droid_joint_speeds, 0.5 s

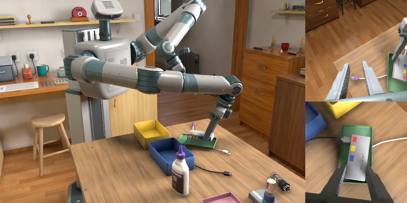R joints 91 8 -101 55 110 -98 -139, 665 -53 45, -35 -4 -94, -9 100 -1, 47. L joints 129 16 -120 133 -100 77 -37, 529 103 188, 54 21 -81, 47 -88 8, 32. Torso joints 601. Camera 1088 -1159 621, -51 79 -33, 84 53 -2

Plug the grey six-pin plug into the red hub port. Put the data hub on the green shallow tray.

[-0.05, -0.02, 0.00, -0.02, -0.05, 0.01, -0.10, 0.71, 0.00, 0.00, 0.00, 0.00, 0.00, 0.00, 0.00, 0.75, 0.000]
